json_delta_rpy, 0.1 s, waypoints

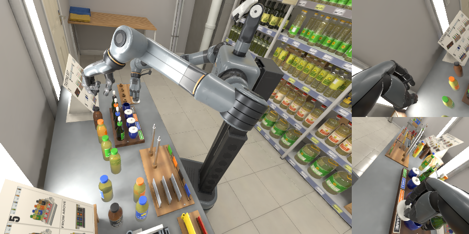R 566 -64 130, 1 0 -100, -18 98 -1, 5, tips 16 34 124, 24 58 125, 6 54 124, -13 41 57. L 558 378 454, 1 0 -100, -100 -9 -1, 18, tips 17 -30 123, 25 -64 125, 6 -64 124, -13 -40 66. Base. Camera 281 859 815, 0 -77 -64, -98 -14 17

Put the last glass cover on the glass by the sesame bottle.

{"right": {"position": {"x": 37.7, "y": 16.9, "z": 32.6}, "rotation": {"roll": 0.3, "pitch": 0.5, "yaw": -6.9}, "grip": 0.00, "thumb": {"thumb_x": 1.2, "thumb_y": 8.6, "thumb_z": -2.3}, "index": {"index_x": -1.0, "index_y": -6.9, "index_z": -2.3}, "middle": {"middle_x": 0.0, "middle_y": -2.3, "middle_z": -1.2}, "ring": {"ring_x": 0.1, "ring_y": 0.2, "ring_z": -0.4}}, "left": {"position": {"x": -0.2, "y": -0.5, "z": 0.1}, "thumb": {"thumb_x": 0.0, "thumb_y": -0.1, "thumb_z": 0.0}, "index": {"index_x": -0.4, "index_y": 0.7, "index_z": 0.0}, "middle": {"middle_x": 0.0, "middle_y": 0.1, "middle_z": 0.0}, "ring": {"ring_x": -0.2, "ring_y": 0.2, "ring_z": -0.2}}}
